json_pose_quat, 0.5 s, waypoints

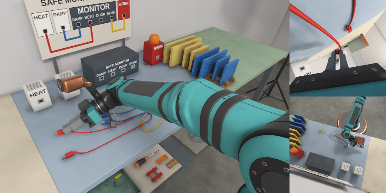R 632 -29 64, 42 80 -43, -79 56 26, 12. Camera 166 212 579, 43 -66 -62, -82 -57 4
{"arm": {"position": [0.632, -0.029, 0.064], "rotation": [0.411, -0.325, 0.781, 0.340], "gripper": 0.012}}

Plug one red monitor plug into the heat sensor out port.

{"arm": {"position": [0.678, -0.057, 0.071], "rotation": [0.421, -0.020, 0.780, 0.462], "gripper": 0.006}}
